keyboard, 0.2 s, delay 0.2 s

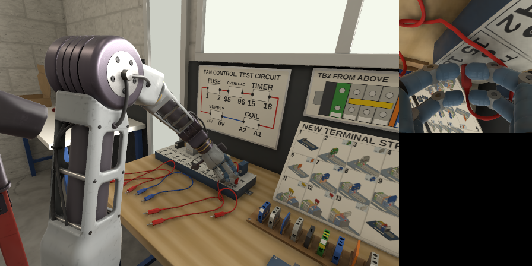R 140 382 644, 68 73 1, 2 -3 100, 5, tips 18 -13 129, 18 8 128, -18 11 128, -18 -10 128. Base. Camera 1246, 2 32 95, 100 -5 0

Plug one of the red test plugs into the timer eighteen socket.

> a30 r10 s16 k1 q3 j9 z32
